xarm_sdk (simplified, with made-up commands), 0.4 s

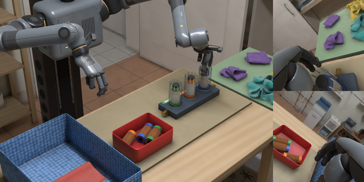R 537 -206 1078, 0 0 -100, 100 0 0, 48, tips 17 14 124, 26 79 125, 6 79 125, -13 40 66. L 590 349 982, 0 0 -100, 49 -87 0, 67, tips 17 -5 124, 27 -89 125, 6 -88 125, -13 -40 67. Base. Camera 1738 -1019 1990, -64 54 -54, 65 76 -1
right.set_servo_cartesian([536.9, -206.1, 1078.3, 179.7, 0.1, 89.9])
right.set_gripper_position(429)
right.move_thumb(17.0, 14.0, 123.8)
right.move_index(26.5, 78.9, 124.9)
right.move_middle(5.6, 78.9, 124.6)
right.move_ring(-13.1, 39.8, 66.2)
left.set_servo_cartesian([589.8, 349.3, 981.8, 179.8, 0.1, 29.3])
left.set_gripper_position(596)
left.move_thumb(16.6, -4.7, 123.6)
left.move_index(27.4, -88.7, 125.1)
left.move_middle(5.6, -88.3, 124.7)
left.move_ring(-13.1, -40.1, 66.5)
base.move(0.0, 0.0, 0.0)

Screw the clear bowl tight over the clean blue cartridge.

right.set_servo_cartesian([537.1, -206.0, 1078.1, 179.7, 0.1, 89.9])
right.set_gripper_position(427)
right.move_thumb(17.0, 13.7, 124.1)
right.move_index(26.2, 78.9, 124.9)
right.move_middle(5.6, 79.3, 124.6)
right.move_ring(-13.3, 40.0, 65.7)
left.set_servo_cartesian([591.5, 348.8, 980.3, 180.3, 0.2, 26.8])
left.set_gripper_position(491)
left.move_thumb(16.6, -11.6, 123.6)
left.move_index(27.3, -84.7, 125.1)
left.move_middle(5.6, -80.6, 124.7)
left.move_ring(-13.1, -40.1, 66.6)
